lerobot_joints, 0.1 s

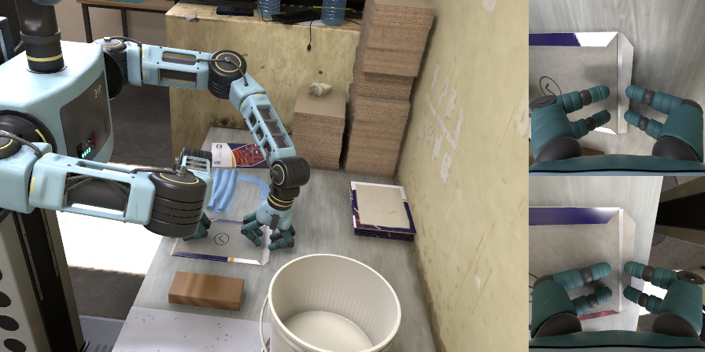R joints 81 -1 -110 97 -91 70 98, 269 81 756, -18 0 -98, -98 0 18, 14, tips 19 -14 108, 19 16 109, -19 16 109, -19 -14 107. L joints 89 16 -116 73 -73 71 51, 477 79 761, -21 0 -98, 98 -1 -21, 17, tips 19 17 110, 19 -16 109, -19 -16 109, -19 17 110. Torso joints 640. Base. Camera 517 -799 1528, -5 84 -54, 99 10 6
{"right_j1.pos": 81.1, "right_j2.pos": -1.0, "right_j3.pos": -110.4, "right_j4.pos": 97.3, "right_j5.pos": -91.2, "right_j6.pos": 69.6, "right_j7.pos": 98.5, "right_grip.pos": 12, "right_thumb_x.pos": 18.6, "right_thumb_y.pos": -13.9, "right_thumb_z.pos": 107.5, "right_index_x.pos": 18.6, "right_index_y.pos": 15.9, "right_index_z.pos": 109.4, "right_middle_x.pos": -18.6, "right_middle_y.pos": 16.0, "right_middle_z.pos": 109.0, "right_ring_x.pos": -18.6, "right_ring_y.pos": -13.8, "right_ring_z.pos": 107.4, "left_j1.pos": 88.5, "left_j2.pos": 16.2, "left_j3.pos": -116.4, "left_j4.pos": 72.8, "left_j5.pos": -73.0, "left_j6.pos": 71.2, "left_j7.pos": 51.0, "left_grip.pos": 15, "left_thumb_x.pos": 18.6, "left_thumb_y.pos": 17.2, "left_thumb_z.pos": 110.3, "left_index_x.pos": 18.6, "left_index_y.pos": -15.8, "left_index_z.pos": 109.4, "left_middle_x.pos": -18.6, "left_middle_y.pos": -15.7, "left_middle_z.pos": 109.1, "left_ring_x.pos": -18.6, "left_ring_y.pos": 17.4, "left_ring_z.pos": 110.2, "t1.pos": 639.6, "forward.pos": 0.0, "left.pos": 0.0, "turn_left.pos": 0.0}

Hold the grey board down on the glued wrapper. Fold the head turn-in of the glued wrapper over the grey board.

{"right_j1.pos": 80.6, "right_j2.pos": -1.0, "right_j3.pos": -110.8, "right_j4.pos": 96.9, "right_j5.pos": -91.3, "right_j6.pos": 69.3, "right_j7.pos": 98.2, "right_grip.pos": 16, "right_thumb_x.pos": 18.6, "right_thumb_y.pos": -18.8, "right_thumb_z.pos": 112.3, "right_index_x.pos": 18.6, "right_index_y.pos": 15.9, "right_index_z.pos": 109.8, "right_middle_x.pos": -18.6, "right_middle_y.pos": 15.8, "right_middle_z.pos": 108.9, "right_ring_x.pos": -18.6, "right_ring_y.pos": -18.8, "right_ring_z.pos": 112.2, "left_j1.pos": 88.5, "left_j2.pos": 16.2, "left_j3.pos": -115.8, "left_j4.pos": 72.7, "left_j5.pos": -71.1, "left_j6.pos": 73.6, "left_j7.pos": 50.5, "left_grip.pos": 14, "left_thumb_x.pos": 18.6, "left_thumb_y.pos": 15.7, "left_thumb_z.pos": 109.0, "left_index_x.pos": 18.6, "left_index_y.pos": -16.0, "left_index_z.pos": 109.6, "left_middle_x.pos": -18.6, "left_middle_y.pos": -15.5, "left_middle_z.pos": 109.0, "left_ring_x.pos": -18.6, "left_ring_y.pos": 15.4, "left_ring_z.pos": 109.2, "t1.pos": 639.0, "forward.pos": -0.1, "left.pos": 0.0, "turn_left.pos": 0.0}
